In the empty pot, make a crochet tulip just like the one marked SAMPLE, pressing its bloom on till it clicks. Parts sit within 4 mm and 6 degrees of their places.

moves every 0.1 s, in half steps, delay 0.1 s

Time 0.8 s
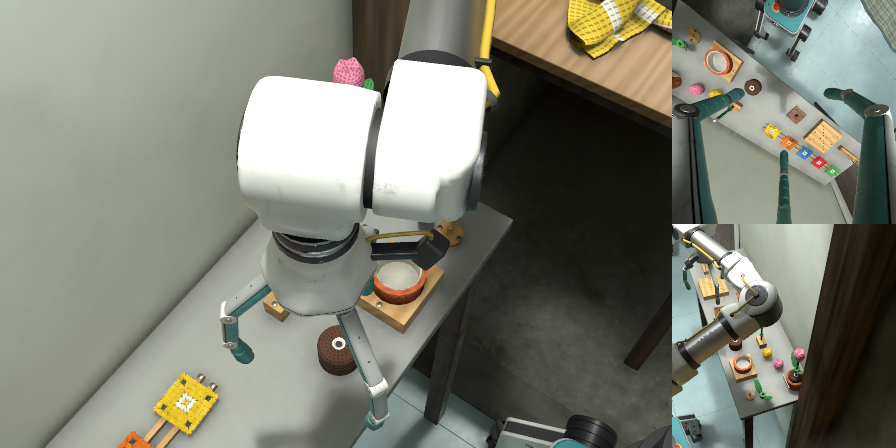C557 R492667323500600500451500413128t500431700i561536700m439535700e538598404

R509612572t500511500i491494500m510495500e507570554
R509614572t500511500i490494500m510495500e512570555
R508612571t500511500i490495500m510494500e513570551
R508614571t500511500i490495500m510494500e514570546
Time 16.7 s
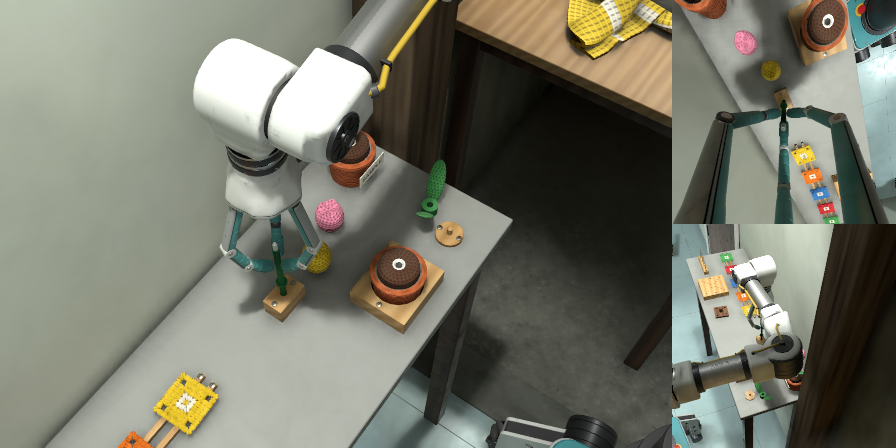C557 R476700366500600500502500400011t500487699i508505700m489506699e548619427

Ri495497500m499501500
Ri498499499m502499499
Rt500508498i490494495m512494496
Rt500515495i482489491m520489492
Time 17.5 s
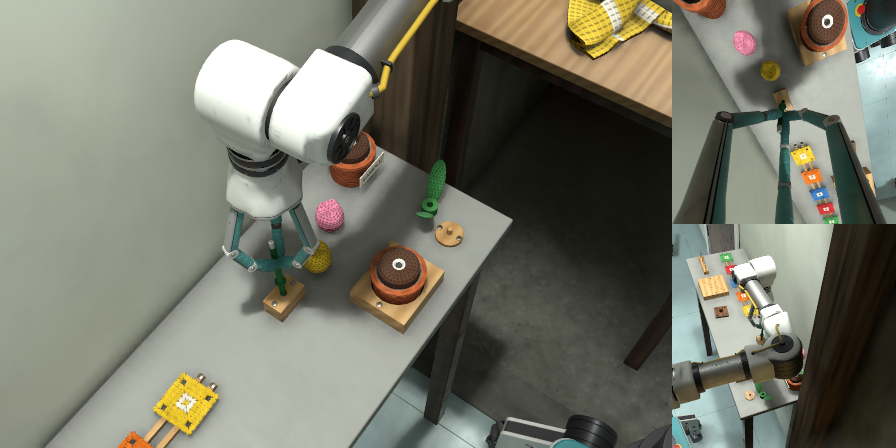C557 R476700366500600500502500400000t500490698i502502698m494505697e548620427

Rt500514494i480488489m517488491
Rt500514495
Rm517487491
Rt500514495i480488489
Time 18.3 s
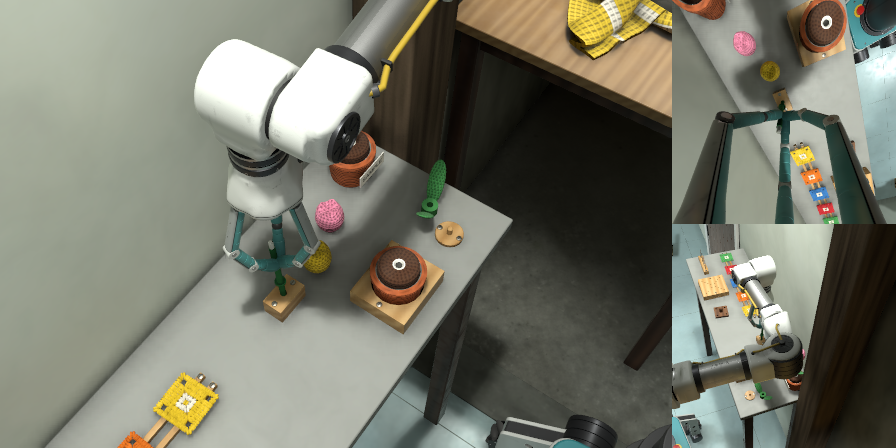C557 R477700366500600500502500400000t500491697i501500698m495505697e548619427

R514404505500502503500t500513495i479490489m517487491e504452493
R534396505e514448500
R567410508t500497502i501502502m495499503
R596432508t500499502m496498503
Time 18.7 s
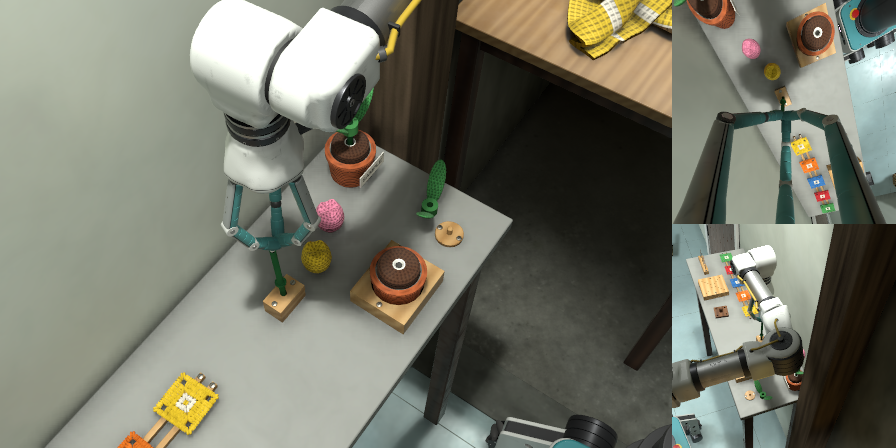C557 R478687367499600500501500400000t500492697i501499697m499505696e551612427

R592464507t500501502m498496503
R560484507t500504500m503495500
Rt500505500
Rt500506500
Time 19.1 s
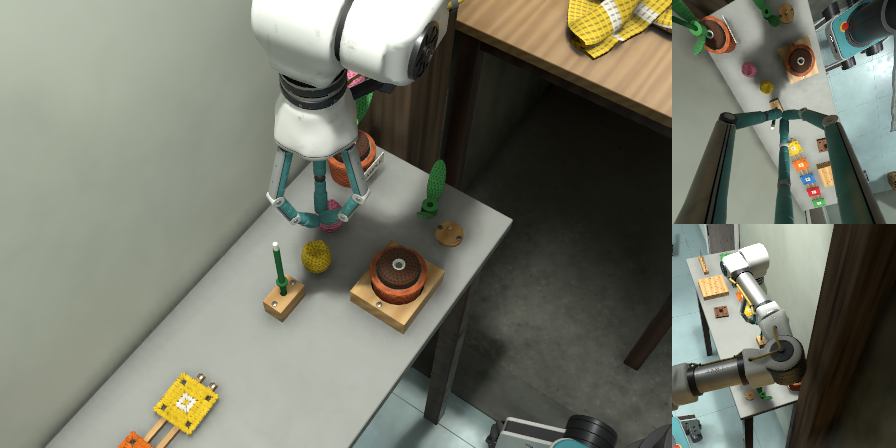C557 R491678368499600500501500400000t500492700i503502700m494504701e560607434

Rm504498499
Rt500505498i493495497m509495497
R497504500t500503497i494496497m508496496
R486508500t500497498i501499498m501500497
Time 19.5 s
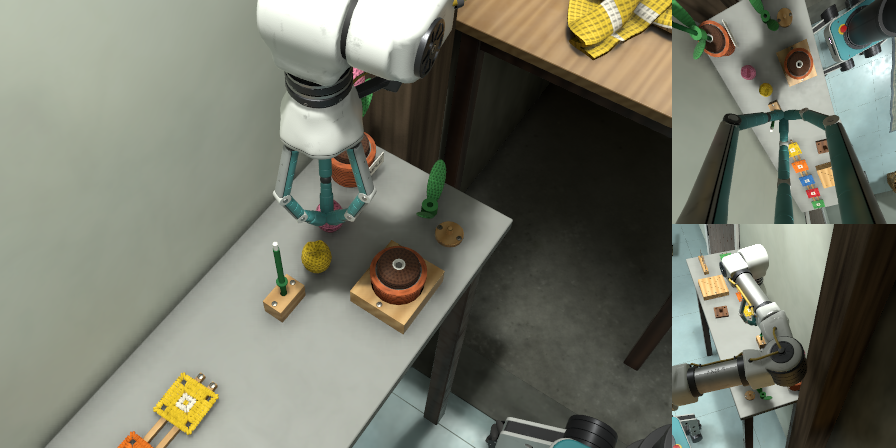C557 R492678368499600500501500400000t500494700i504503700m495503701e559607433

R469516498t500491500i509505499m493505499
R452522496t500489501i512507500m490506500
R442528495m491505501
R440532496t500497500
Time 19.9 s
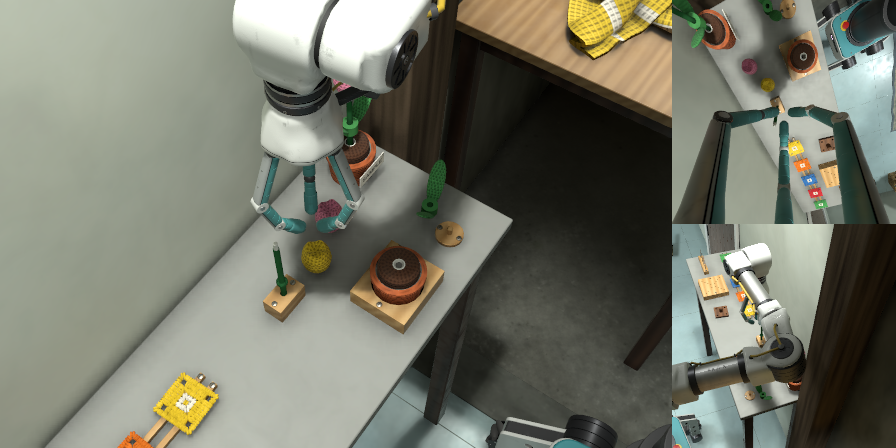C557 R486681367500600500501500400019t500483700i514508699m486508699e556609431

R449532496
R462528497
R476520499
R489514500
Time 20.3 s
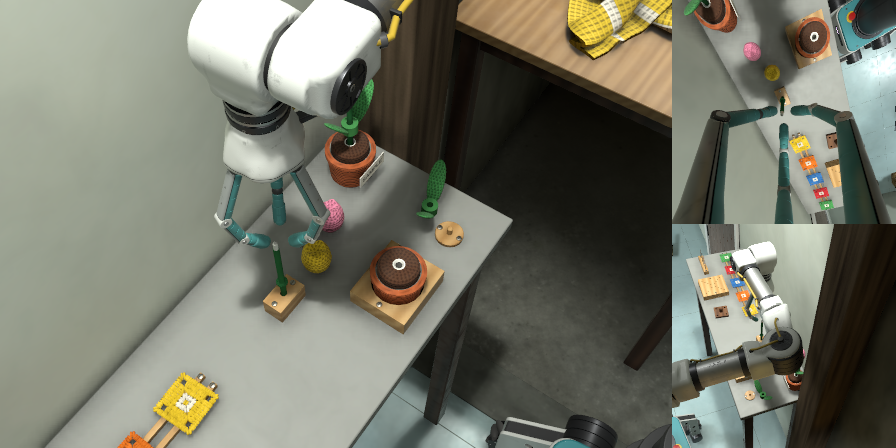C557 R477686367500600500501500400024t500482700i516509699m484509700e551612427

hold
hold
R503500500500500500500
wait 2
R503512500
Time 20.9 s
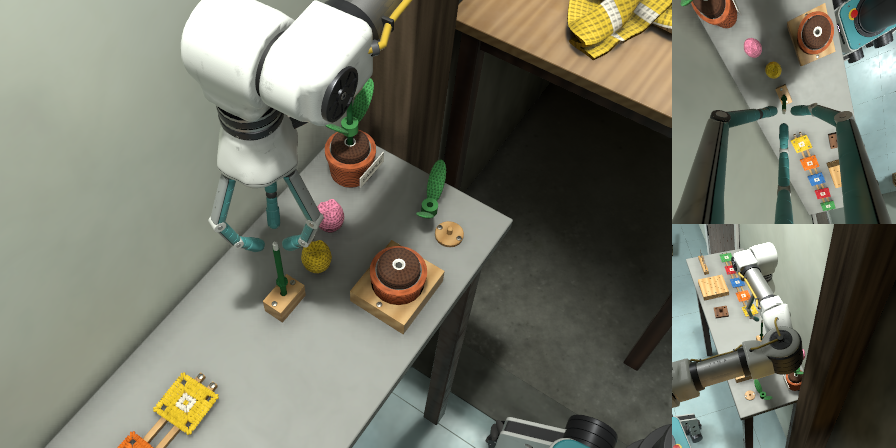C557 R476687367500600500501500400024t500482700i516509699m484509700e549613426

R504524501
R506542500e487520491
R504552501t500503500i498499500m503498500
R503552500t500502499i497498499m503498499
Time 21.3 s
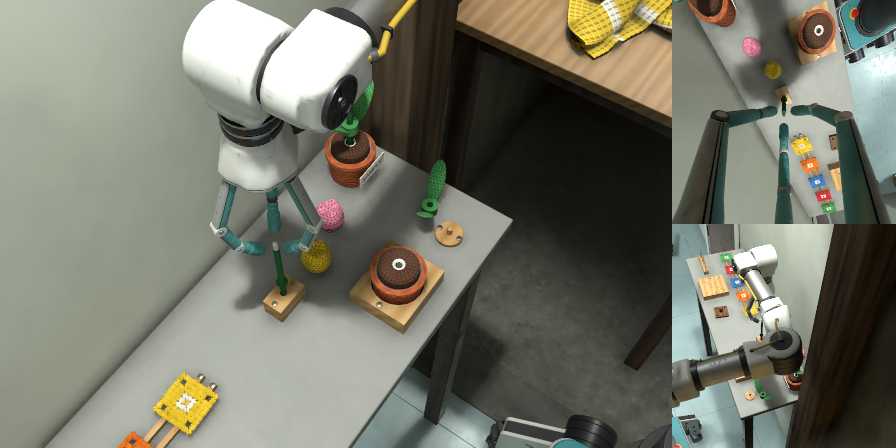C557 R476691367500600500501500400024t500482700i516509699m484509700e549615426

R503550500t500508497i490494496m511494496
R503538500t500502500i498499500m502499500
R504526501t500503500i496498500m505498499
R506516500t500498502i503502502m498501502
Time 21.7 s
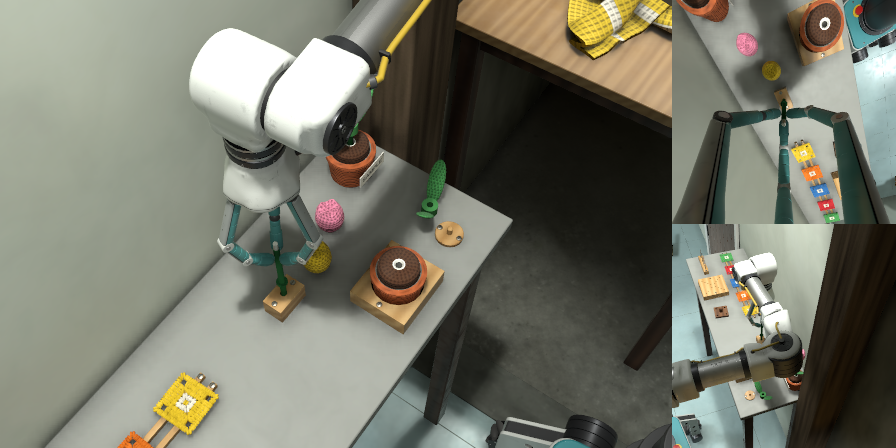C557 R476699367500600500501500400011t500487698i510506698m491505698e549619426

Rt500503501i498499501m502499501
R503504500i498499501m502499501
Rt500505500m504498500
Rt500505500i496498500m504497500
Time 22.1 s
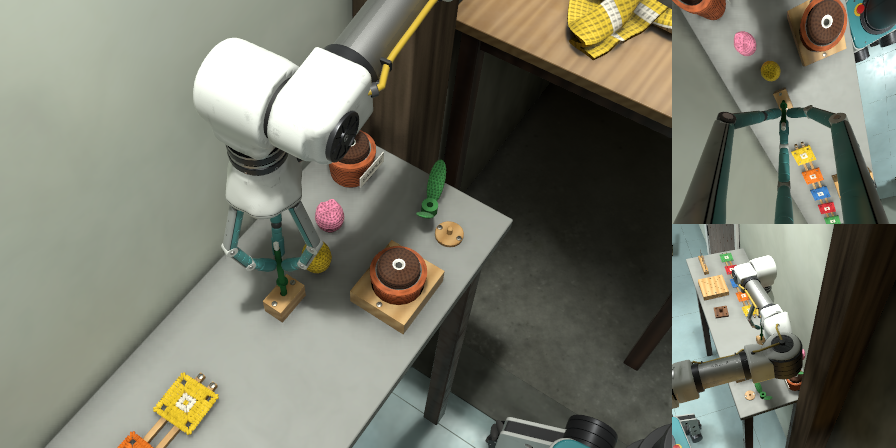C557 R476700366500600500501500400007t500490700i509505699m493505699e549619427

Rt500502499i498499499m502499499
Rt500508496i489493495m511493495
Rt500515493i481488490m519488490
R504494501t500519492i476486488m524486488
R504482501t500512495i484491493m516490492
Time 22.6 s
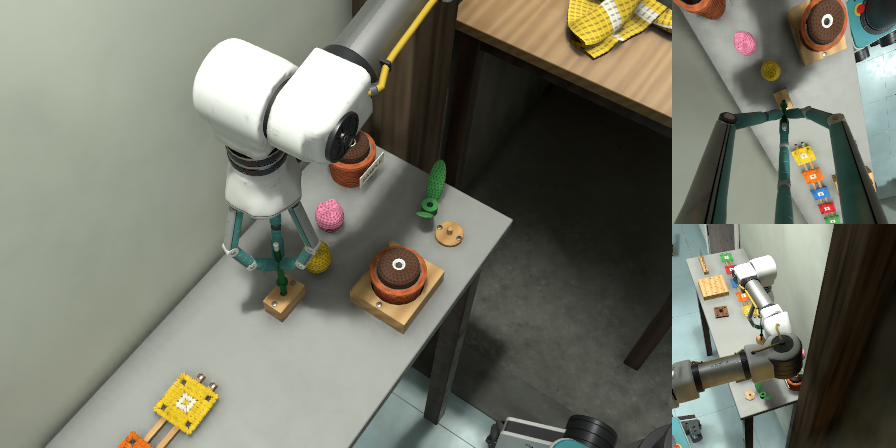C557 R476700366500600500501500400003t500492699i507504699m494504699e549619427

R504462501t500511496
R504442501
R518424501
R541410503
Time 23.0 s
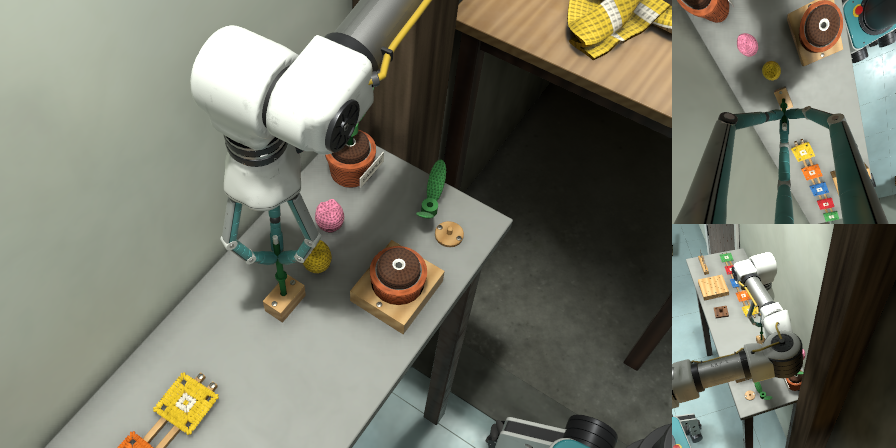C557 R476695367500600500501500400003t500492698i507504699m494504699e549617427

R571416506
R599432511
R618452512
R628466513499502499500t500513495i482489492m519489491
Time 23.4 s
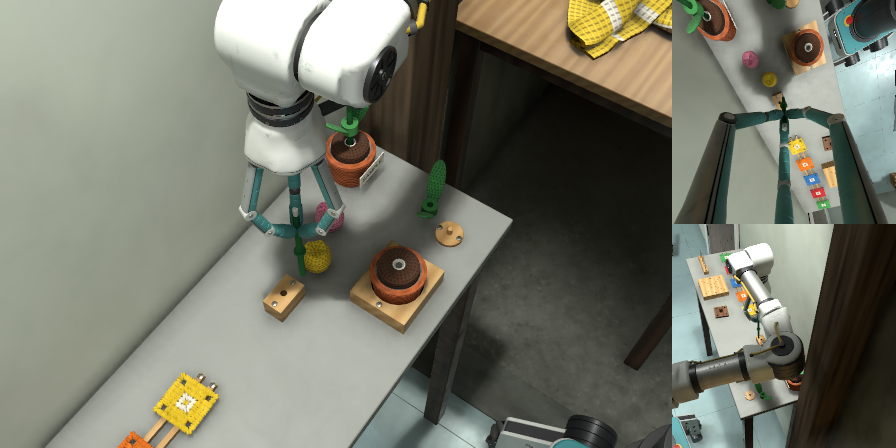C557 R488681367499600500501500400003t500492698i507504699m494504699e558610433

R623476512t500515494i479488490m521488490e564486543
R614488511t500517493i477487489m523486488
R591500508
R564512505
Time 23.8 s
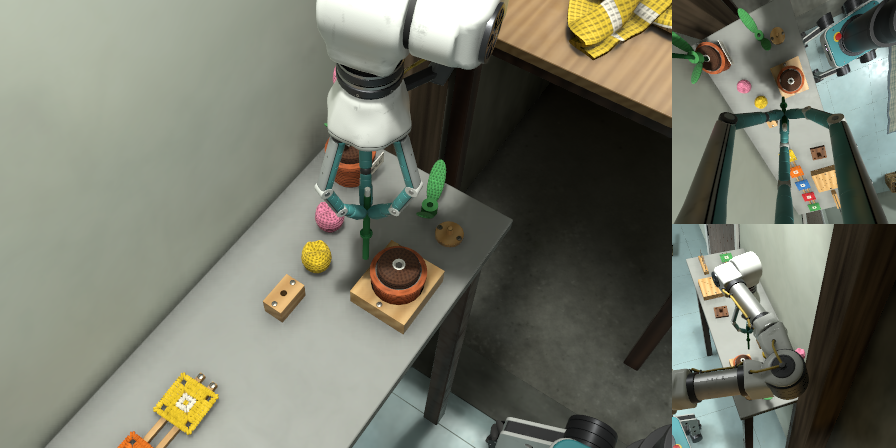C557 R507677369499600500500500400002t500493698i507504699m494504699e570608441

R540518502t500514495i480489491m520488490
Rt500511496i484491493m516490492
R508510500
hold
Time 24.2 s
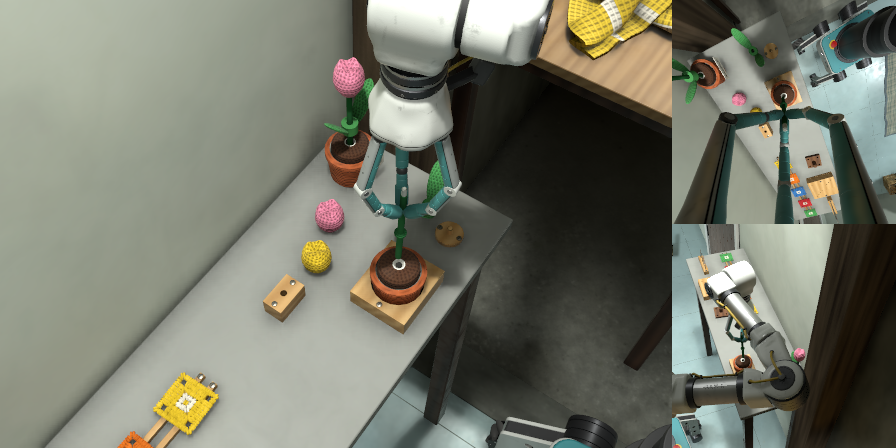C557 R513679370500600500500500400002t500493698i507505699m494504699e572609442

hold
hold
R502504504499500499500
R502510504496500499500
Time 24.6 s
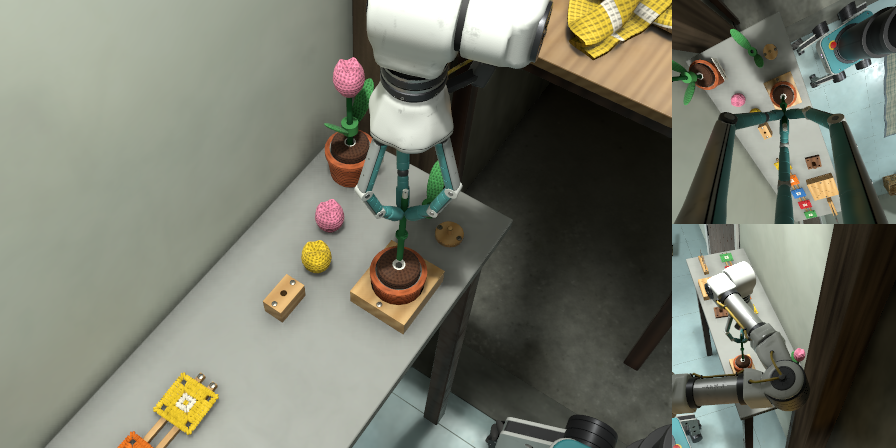C557 R513680370500600500500500400002t500493698i507505699m494504699e572609442

R502514504
R503518503
R503518503
R504522501
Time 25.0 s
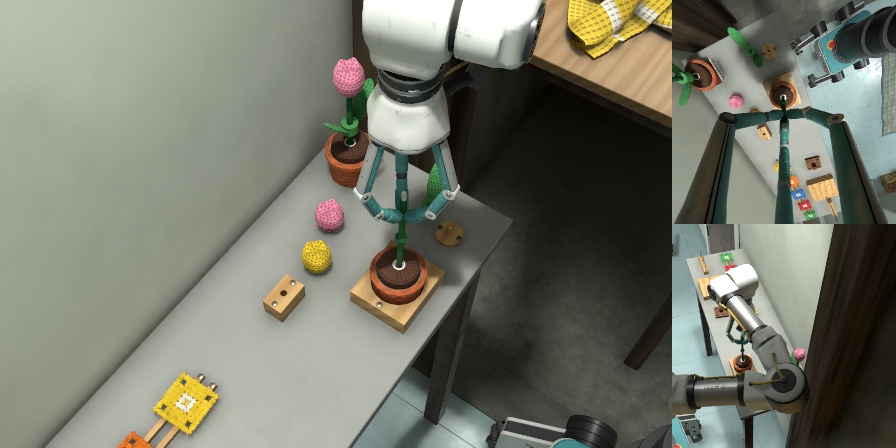C557 R513682370501600498500498400002t500493698i507505699m494504699e573610443

R504528501
R503532500
R503534500
R503532500
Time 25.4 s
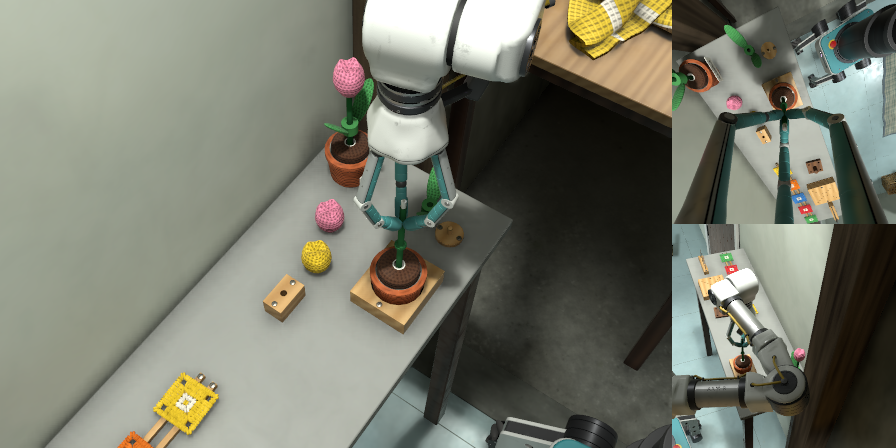C557 R513686370501600498500498400002t500493698i507505699m494504699e572613444

R504528501
R504522501
hold
hold
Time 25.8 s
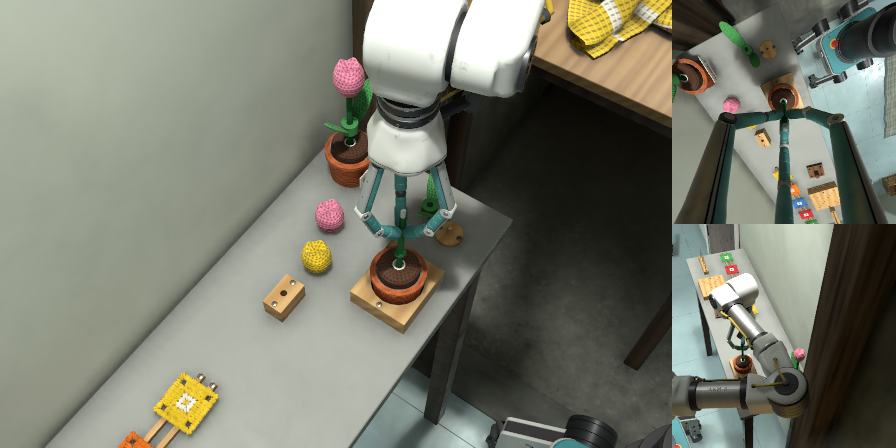C557 R513691370501600498500498400002t500493698i507505699m494504699e572616444

hold
R503502500
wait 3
Rt500508498i487493495m513492495
R503502500t500503499i496498498m504497498
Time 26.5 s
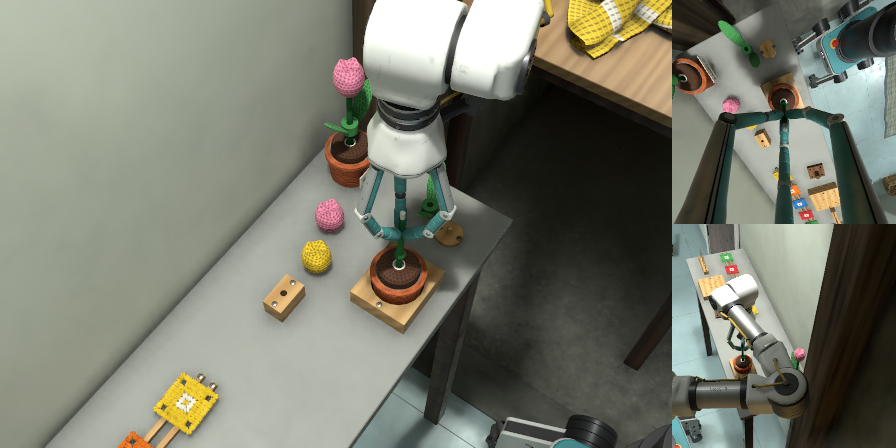C557 R513691370501600498500498400003t500492698i507505699m494504699e572616444

Rt500500499i501500500m500501500
Rt500499500i501501500m499501500
Rt500498500i501501500m499501500
Rt500498500i502501500m498501500
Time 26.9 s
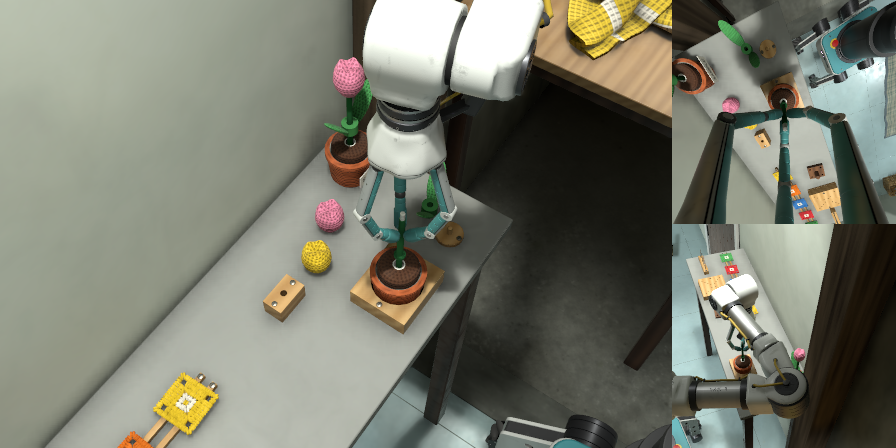C557 R513691370501600498500498400007t500490699i509506699m492505699e572616444

Rt500495500i505503500m494503500
Rt500494500i506503500m493503500
Rt500495501
Rt500497501m497501500
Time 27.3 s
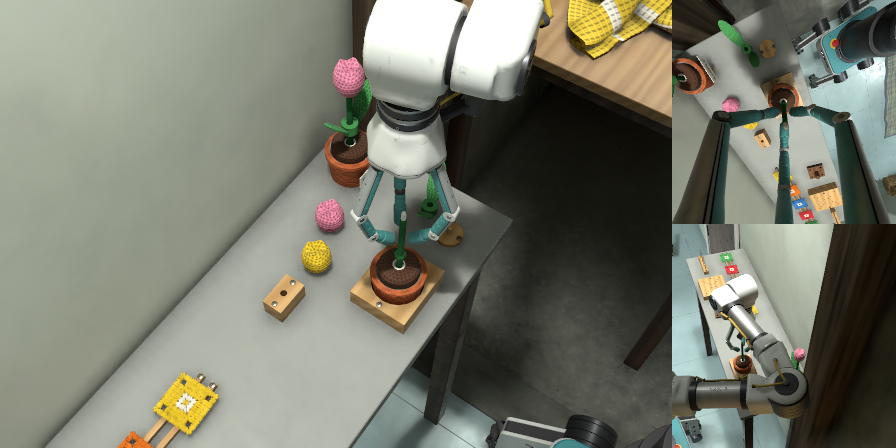C557 R513691370501600498500498400020t500484699i514509699m486508699e572616444

hold
R504498501t500496500i503502500m496502500
R504486501t500490500i508505500m492505500e493490493
R503470500t500486500i512507500m488507500e493478490
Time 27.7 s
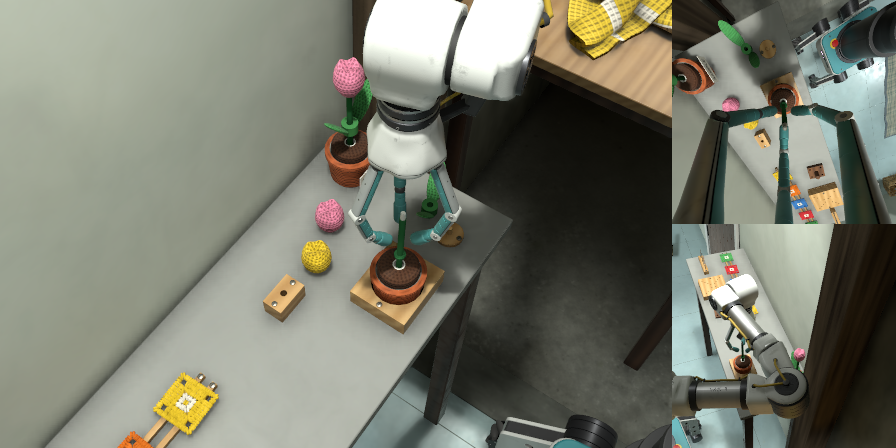C557 R513691370501600498500498400028t500480700i517510699m482510699e572616444

R501448501
R503428503500498500500
R507408510500496500500
R512408522500494500500
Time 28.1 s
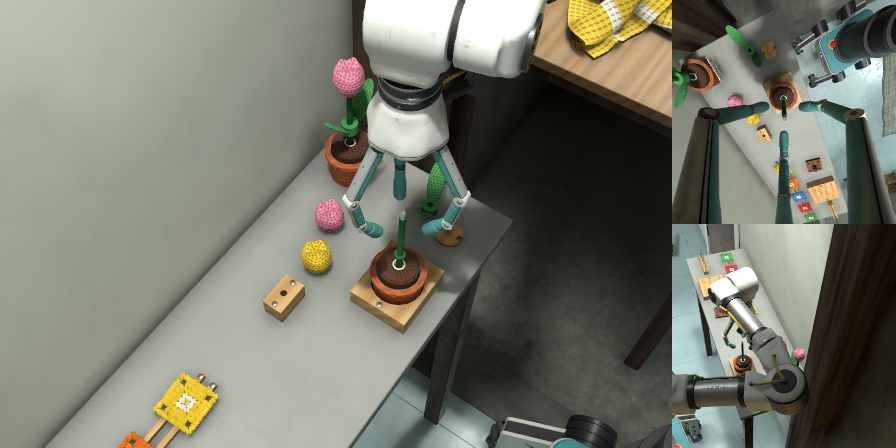C557 R513682370501600498501498400052t500467700i528516699m472516699e573611443

R521452545500492500500
R529510566501492499500
R535560577501490499500
R535588577501490499500e555556535
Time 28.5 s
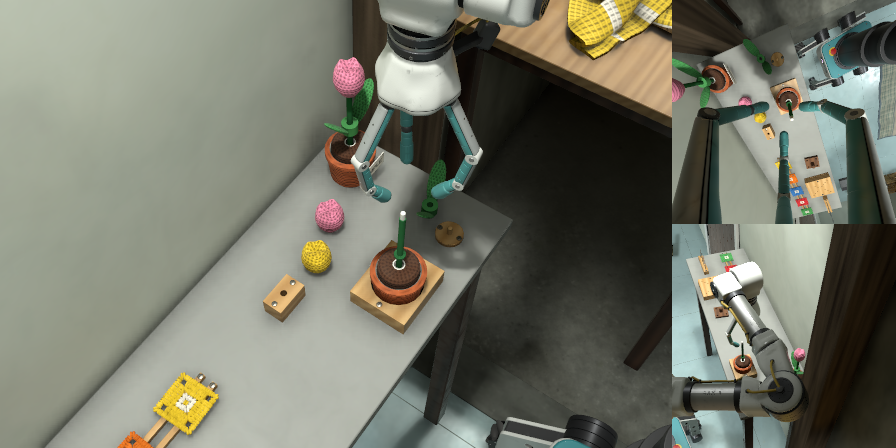C557 R516678379501600498505498400053t500467700i528516699m472516699e582611447

R532598574501490501500
R533602573501492501500
R533604570501492501500
R532602568501492501500
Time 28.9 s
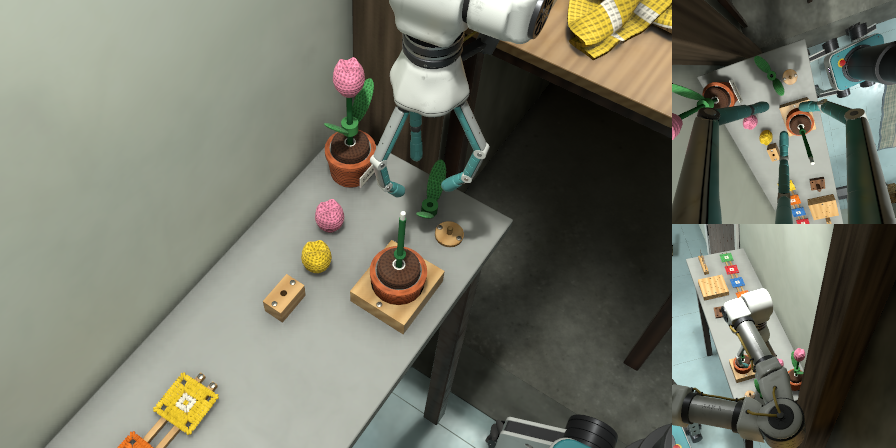C557 R521692390501600498510498401053t500467700i528516699m472516699e590618452

R527594561501492501500
R526582552501490501500
R520566538503490500500
R512548525503492503500
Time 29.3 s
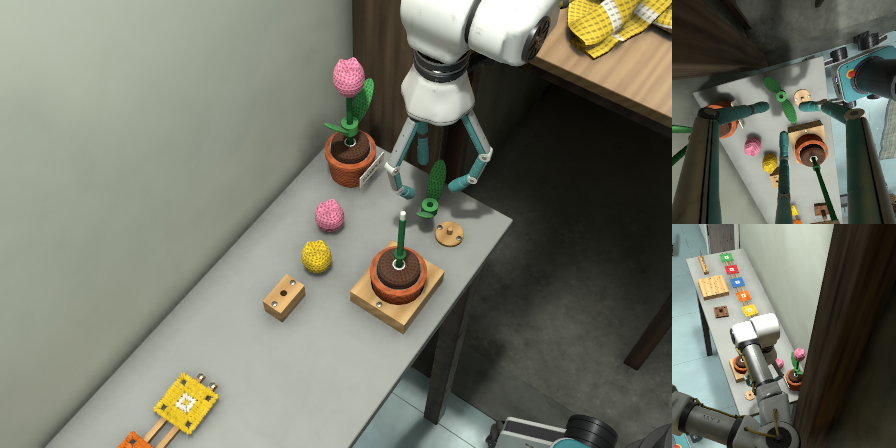C557 R525707400501600499515499401053t500467700i528516699m472516699e600627455

R507528513
R506514505501498501500
hold
hold
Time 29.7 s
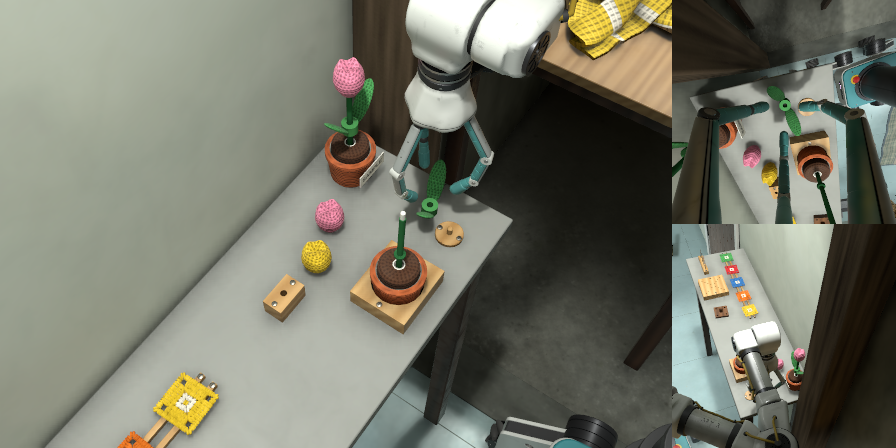C557 R526711402500600500518500402053t500467700i528516699m472516699e603630455

hold
R501514501
R500528500
R500548500e480518498
R503558500
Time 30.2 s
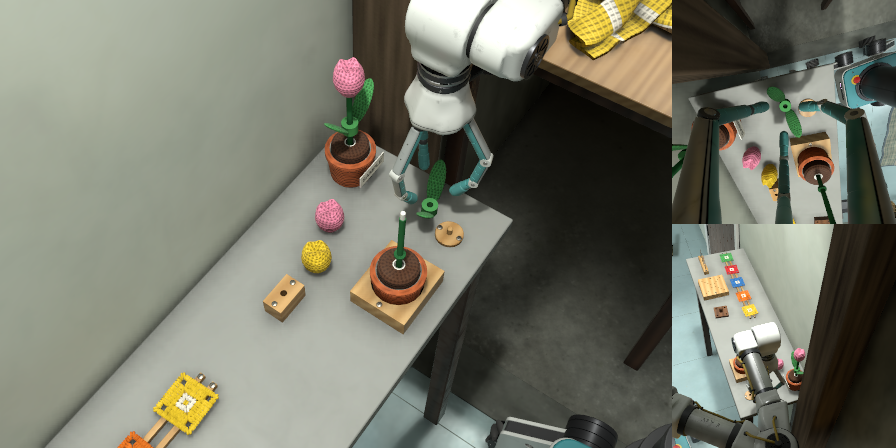C557 R526713402500600500518500402053t500467700i528516699m472516699e602631455

R504560501
R506554500
R507542498
R507530498t500503500i498499500m502499500
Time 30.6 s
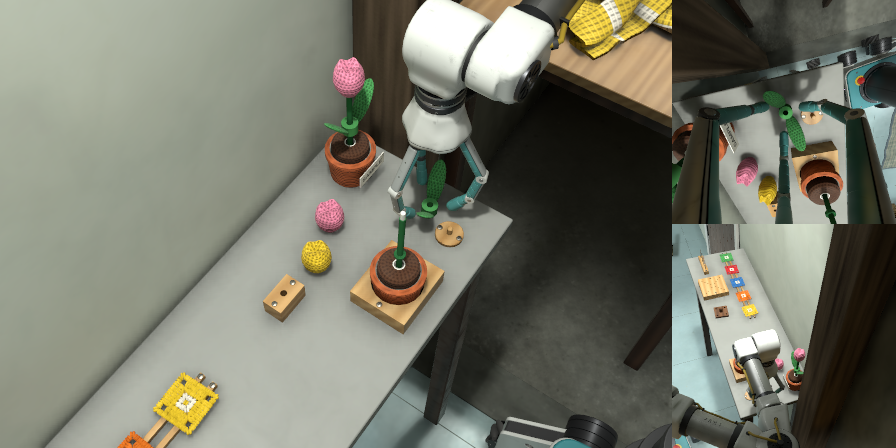C557 R526722402501600500518500402053t500467700i528516699m472516699e601635455

R504518498t500509500i493496500m507496500
R503510500t500512500i490494500m510494500
Rt500512500i490494500m510494500
Rt500511500i490494500m510494500
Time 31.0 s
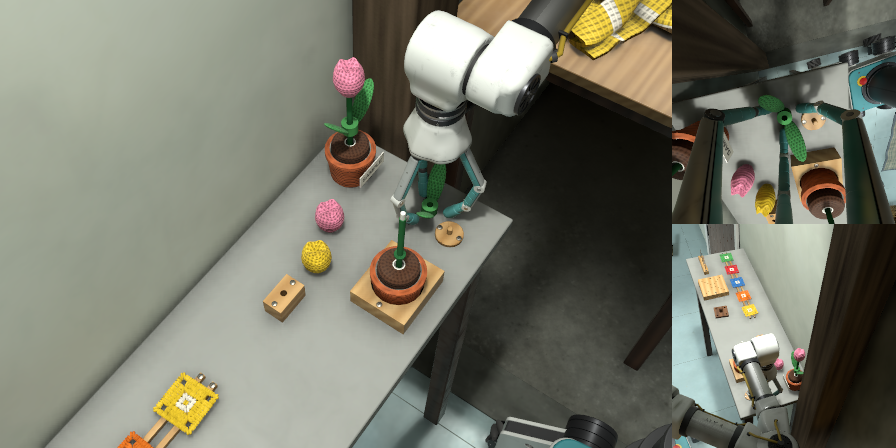C557 R526726402500600500518500402032t500479700i520512699m480512699e601637455

Rt500506500i496498500m504498500
Rt500504500i501500500m504498500
Rt500504498i495496498m505497498
Rt500509496i487492495m512493495
